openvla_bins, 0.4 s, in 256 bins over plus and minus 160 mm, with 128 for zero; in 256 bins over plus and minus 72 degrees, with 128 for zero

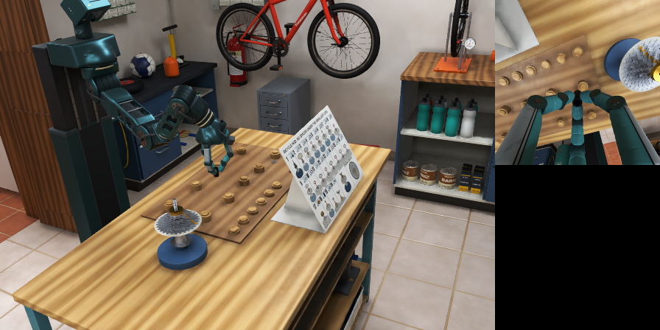R -98 10 1419, 7 89 45, -98 14 -14, 11, tips 0 -14 152, 12 7 152, -12 7 152. Base. Camera 849, -7 -89 -45

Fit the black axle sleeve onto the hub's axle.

83 149 69 129 142 135 0 128 128 128 128 128 128 128 128 128 128 128 128
